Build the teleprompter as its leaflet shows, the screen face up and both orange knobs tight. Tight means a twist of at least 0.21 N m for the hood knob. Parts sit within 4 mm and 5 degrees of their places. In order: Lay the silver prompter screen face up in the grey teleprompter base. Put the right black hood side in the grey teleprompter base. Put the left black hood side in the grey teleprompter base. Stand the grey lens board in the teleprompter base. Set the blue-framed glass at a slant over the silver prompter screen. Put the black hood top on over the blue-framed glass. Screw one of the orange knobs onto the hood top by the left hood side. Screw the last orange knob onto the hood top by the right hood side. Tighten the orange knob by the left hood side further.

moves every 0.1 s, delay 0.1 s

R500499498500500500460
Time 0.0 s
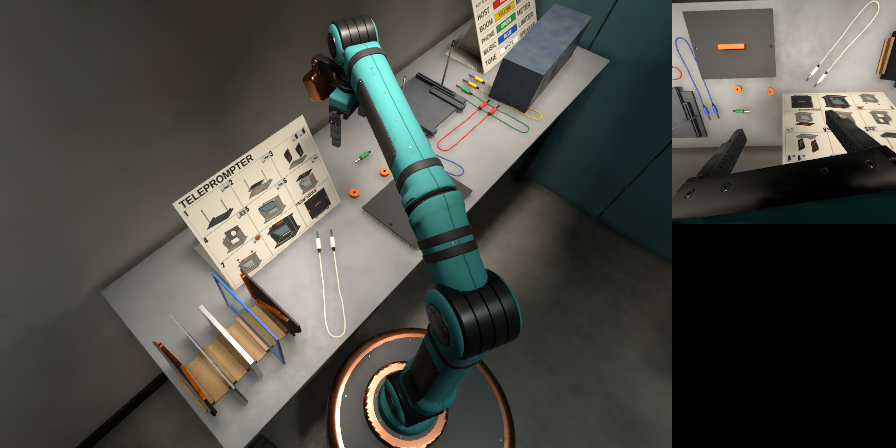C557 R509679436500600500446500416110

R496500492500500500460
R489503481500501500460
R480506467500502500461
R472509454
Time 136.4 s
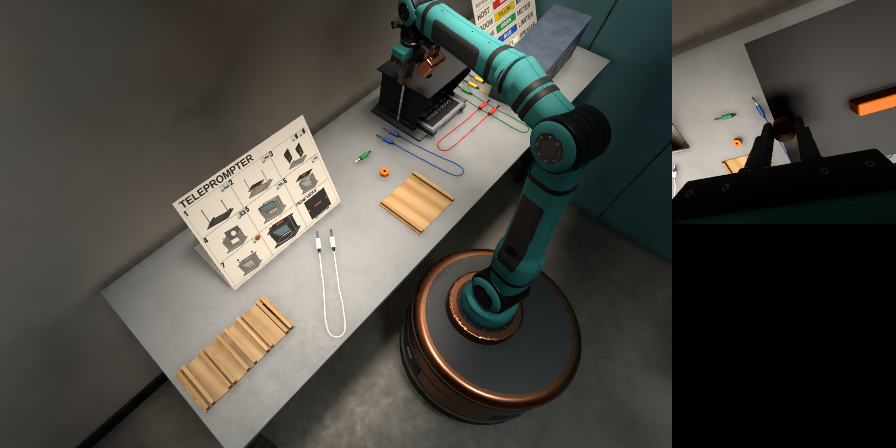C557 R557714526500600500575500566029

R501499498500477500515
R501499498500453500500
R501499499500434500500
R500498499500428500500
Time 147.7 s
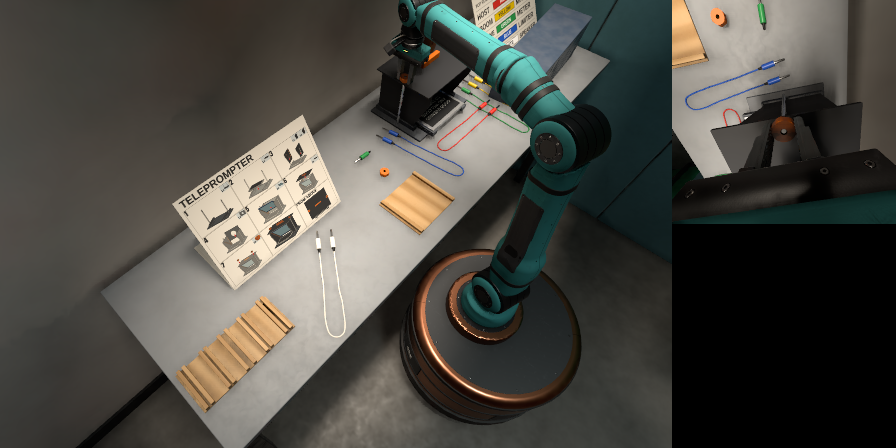C557 R557714526500600500432500574029

R501498498500569500500
R501499498500569500500
R501499498500569500500
R501498498500568500500
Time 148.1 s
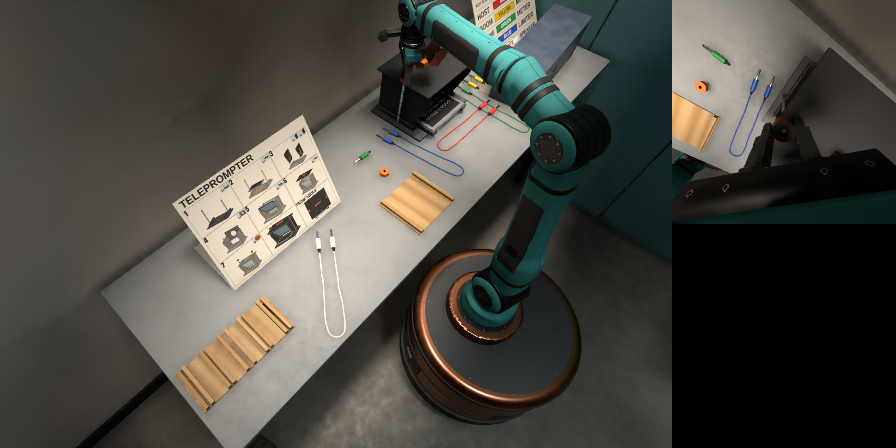C557 R557714526500600500504500600029

R501498498500565500500
R501498498500546500500
R501498498500525500500
hold
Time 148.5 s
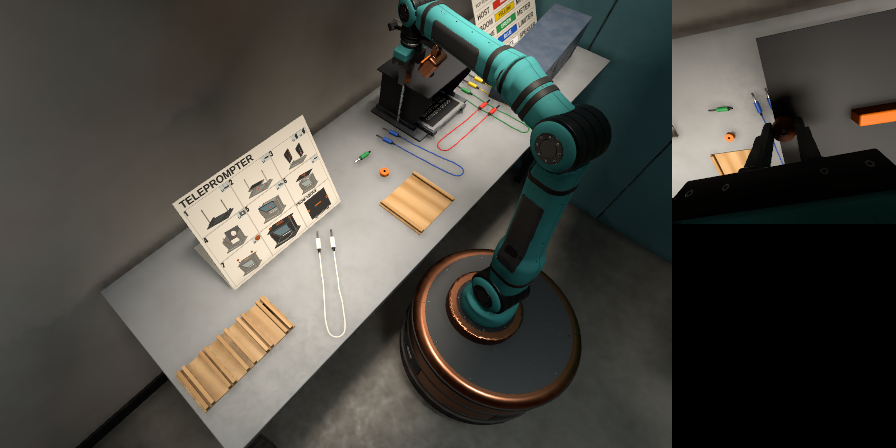C557 R557714526500600500570500572029

R501498498500502500500
hold
hold
R501498498500500500521
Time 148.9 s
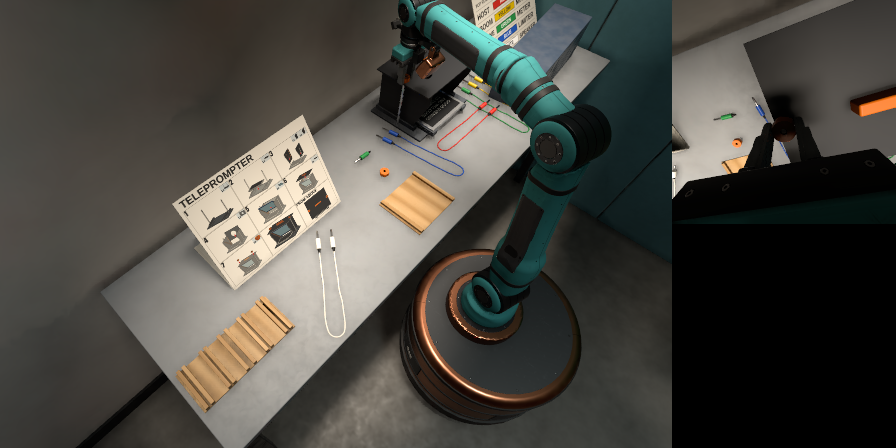C557 R557714526500600500575500566029

hold
hold
R500499499
hold
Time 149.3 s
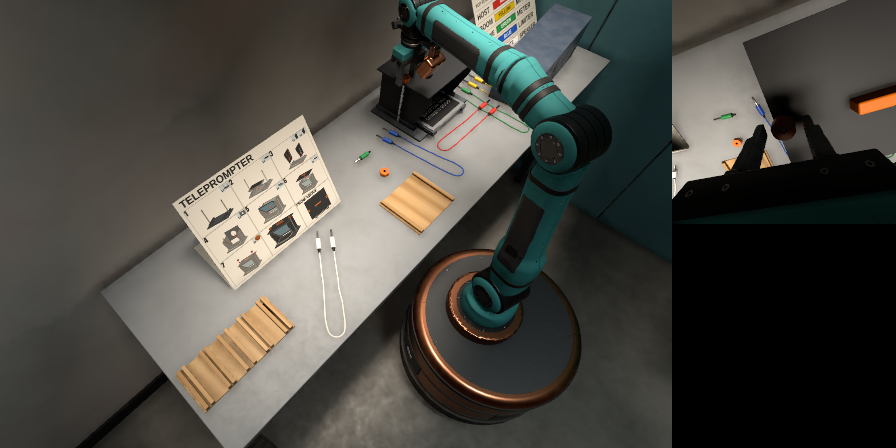C557 R557714526500600500575500566050

hold
hold
R503488495500498500500
R505479488500495500500
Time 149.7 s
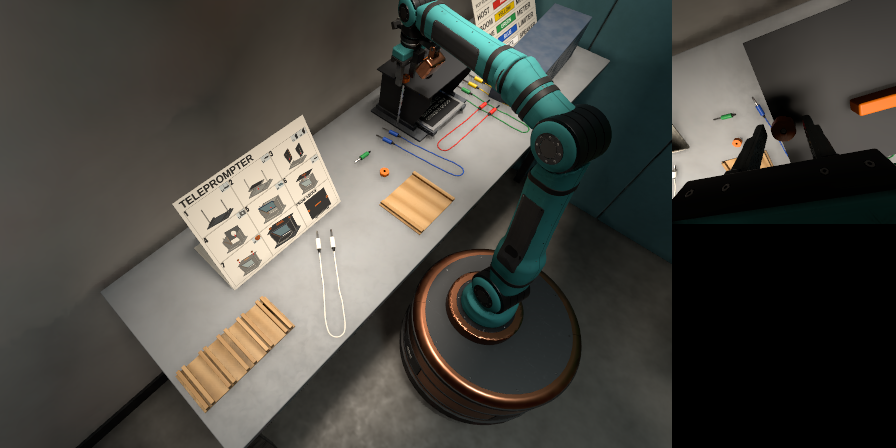C557 R557714526500600500575500566050

R504476472501489500500
R501484456501484499500
R492500444501480499500
R484515441500480500500
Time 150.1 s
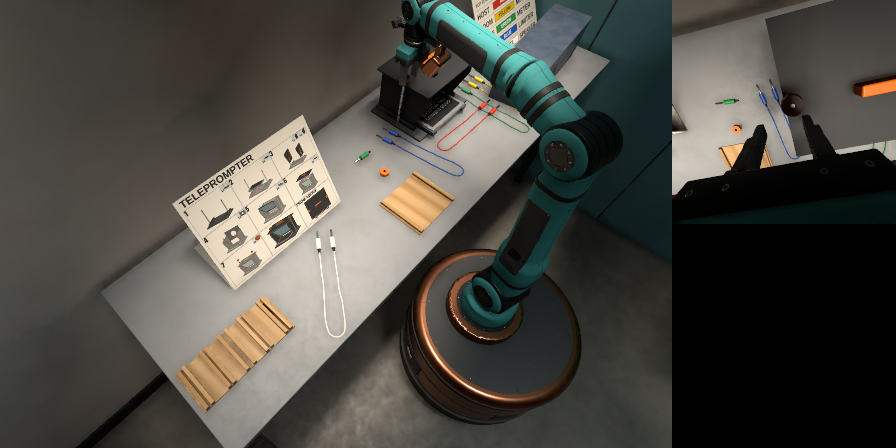C557 R557708517500600501566499575050

R480530443500480500500
R480539446499480500500
R482544448499480500500
R483546449499480500500
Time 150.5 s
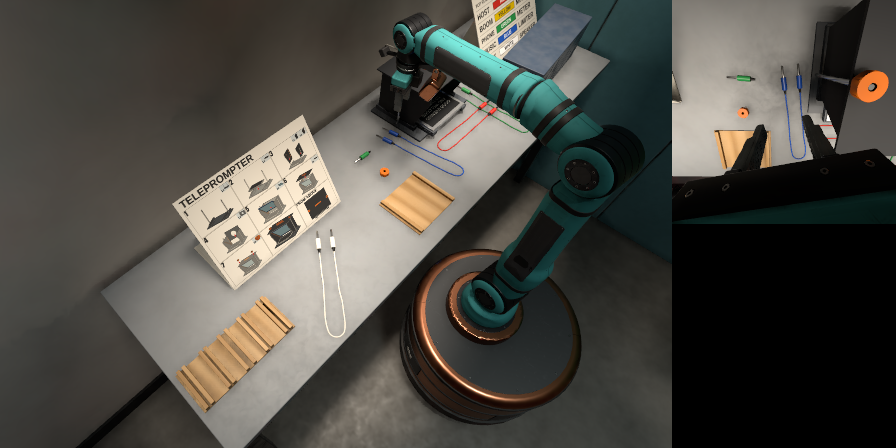C557 R551718498501600501547499588050

R484547450499480501500
R484547451500481501500
R484547452500481501500
R485546454500482500500
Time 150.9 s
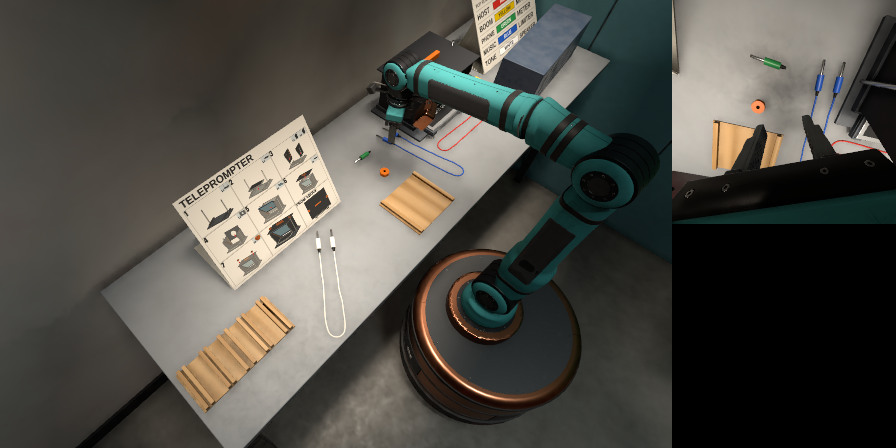C557 R545734482500600501526499597050

R488542463499485500500
R492537475499490500500
R496525487
hold
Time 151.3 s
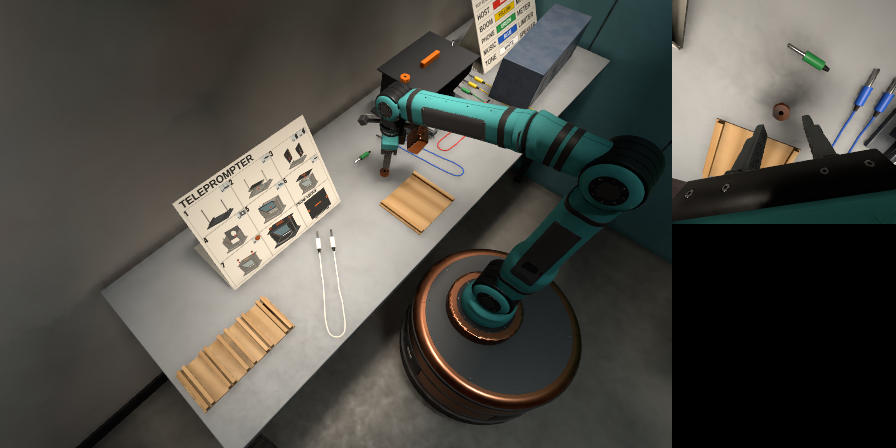C557 R541748471501600500510499600050

hold
hold
hold
R501506499
R501514499
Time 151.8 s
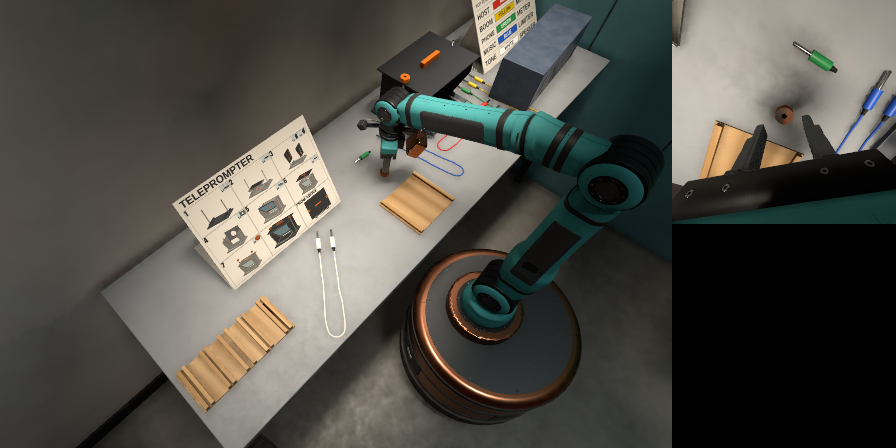C557 R541750470500600500509500600050

R502525499
R502531500
R503528500
R502520500
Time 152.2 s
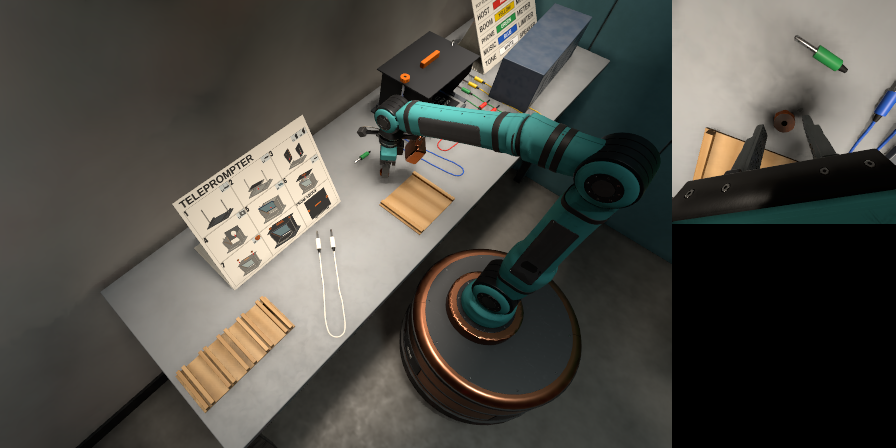C557 R541759470500600500509500600050

R501510499
hold
hold
R501499499500500500469
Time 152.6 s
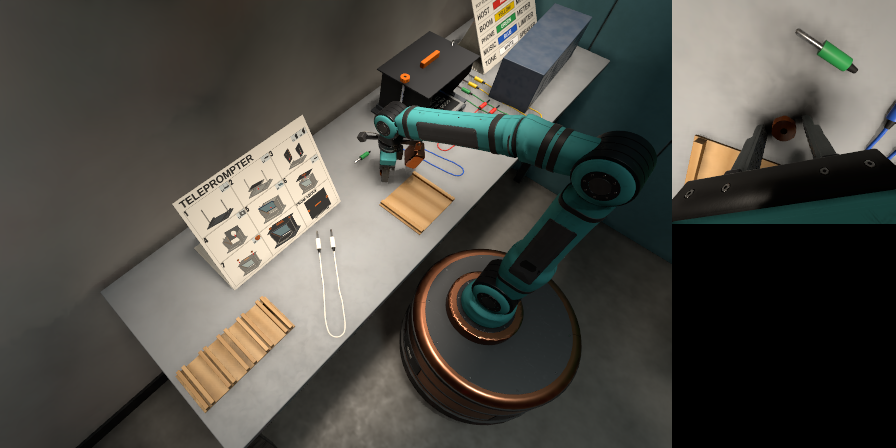C557 R541763470500600500509500600050

hold
hold
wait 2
R500495500
R500490500
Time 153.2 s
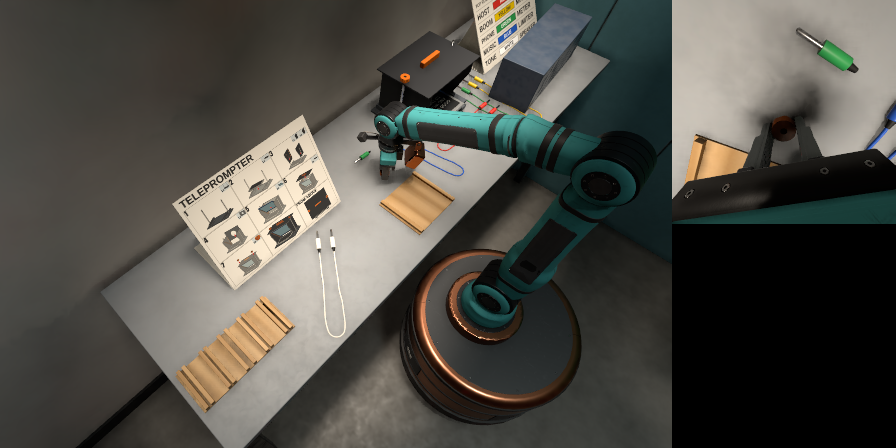C557 R542763470500600500509500600031

R501482499
R501477499
R501477499
R500482499
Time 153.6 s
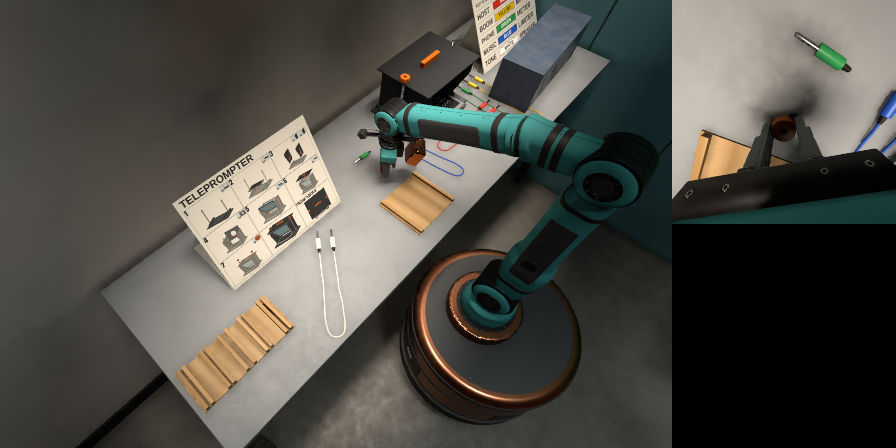C557 R542758470500600500509500600031

R500489500
hold
hold
hold
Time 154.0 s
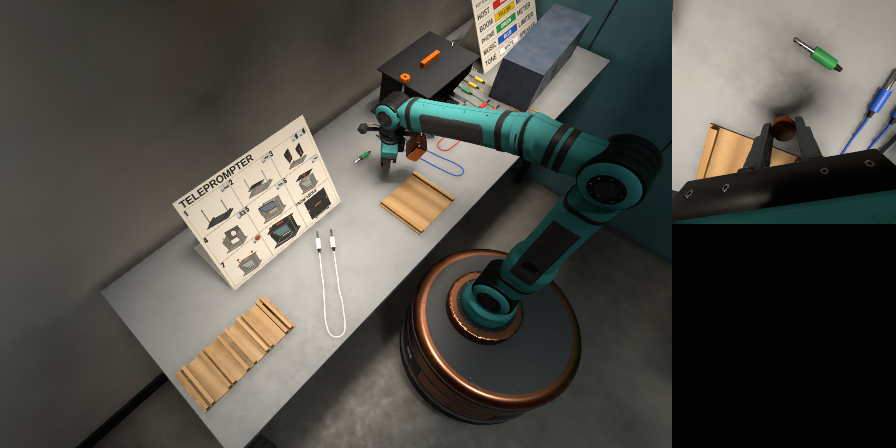C557 R541754470500600500509500600031

R505489506500496500500
R510478514500492500500
R515463525500488500500
R518453531500485500500
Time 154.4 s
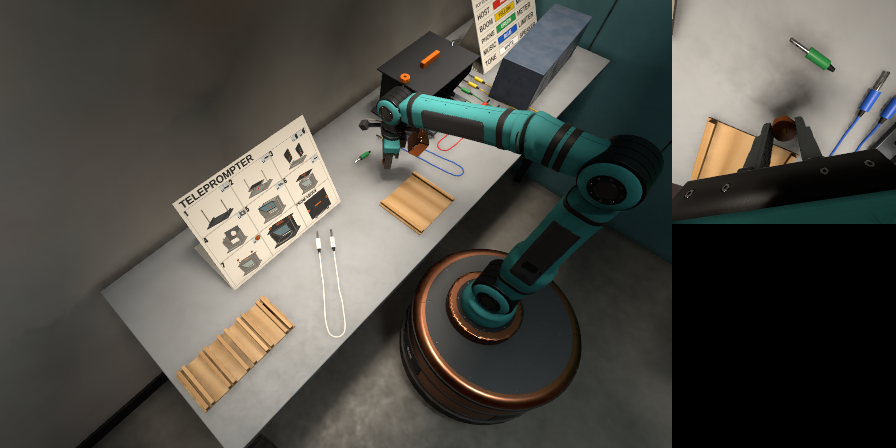C557 R543750473500600500504500600031

R520446536501483500500
R521443538501482500500
R522443539501481500500
R522444541500481500500
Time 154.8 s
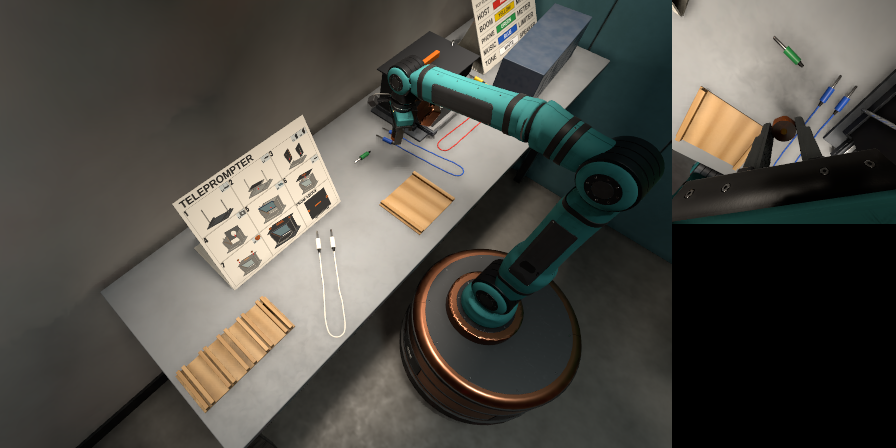C557 R550733484500600500485500599031

R523446543500480500500
R524449545500480500500
R527454548501479500500
R529459551501479500500
